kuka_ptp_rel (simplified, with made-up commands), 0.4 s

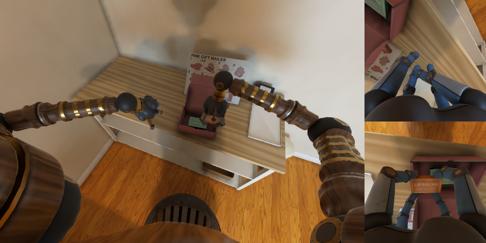R joints 38 67 -90 109 68 -98 31, 616 -94 928, 0 0 -100, 79 61 0, 66, tips 0 -43 178, 43 -1 178, -2 43 178, -45 2 178. L joints 72 77 -111 134 37 -64 60, 617 248 947, 55 -13 -83, -80 19 -56, 0, tips 0 -28 160, 32 -5 189, -1 -36 190, -25 -4 188. Torso joints 374. Base. Head 8 55. Camera 108 11 1607, 57 8 -82, 14 -99 0

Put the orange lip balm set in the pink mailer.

R: PTP_REL {A1 -8.93, A2 -0.46, A3 1.15, A4 -8.76, A5 -1.03, A6 2.34, A7 0.04}
R: GRIP(51.0)
L: PTP_REL {A1 -0.02, A2 -0.08, A3 -0.09, A4 0.04, A5 -0.18, A6 -0.07, A7 0.07}
SET_torso({t1 1.0})
